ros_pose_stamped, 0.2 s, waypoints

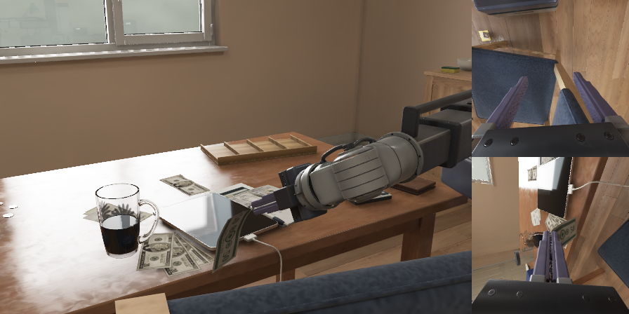R 646 -235 896, 10 -86 -49, -6 49 -87, 1. L 509 170 776, 0 0 -100, 0 100 0, 80. Camera 1075 423 1233, -48 -83 -30, -86 50 -1
right_pose: {position: {x: 0.6460, y: -0.2347, z: 0.8962}, orientation: {x: -0.052, y: 0.863, z: -0.502, w: 0.028}}
right_gripper: {position: 0.0013}
left_pose: {position: {x: 0.5092, y: 0.1702, z: 0.7759}, orientation: {x: 0.000, y: -1.000, z: 0.000, w: 0.000}}
left_gripper: {position: 0.0800}

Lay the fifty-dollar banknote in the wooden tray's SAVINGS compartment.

right_pose: {position: {x: 0.6405, y: -0.2358, z: 0.9096}, orientation: {x: -0.058, y: 0.846, z: -0.528, w: 0.037}}
right_gripper: {position: 0.0001}
left_pose: {position: {x: 0.5093, y: 0.1700, z: 0.7759}, orientation: {x: 0.000, y: -1.000, z: 0.000, w: 0.000}}
